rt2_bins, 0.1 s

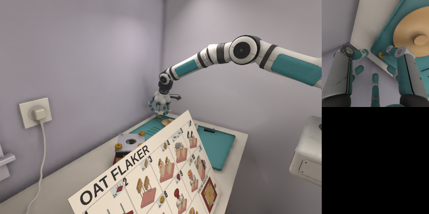R 866 -44 845, 37 -19 -91, 19 97 -13, 64, tips 0 -40 146, 38 -13 146, 24 33 146, -23 32 146, -38 -13 146. Base. Camera 166 722 1259, 62 -70 -36, -73 -68 4

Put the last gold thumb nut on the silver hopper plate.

0 128 128 127 128 128 128 151 128 128 128 128 128 128 128 128 128 128 128 128 128 128 128 128 128 128
